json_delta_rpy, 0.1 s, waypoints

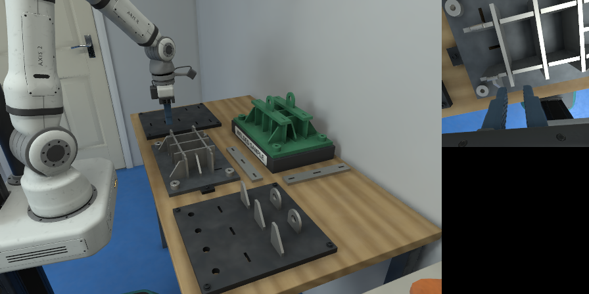R 357 230 133, 0 0 -100, 0 -100 0, 20. Base. Camera 337 -709 527, 17 86 -48, 98 -22 -3

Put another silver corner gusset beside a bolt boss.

{"arm": {"position": {"x": 35.8, "y": -66.8, "z": -10.9}, "rotation": {"roll": 0.3, "pitch": 0.0, "yaw": -14.4}}, "base": {"forward": -0.1, "left": 0.0, "turn_left": 0.0}}
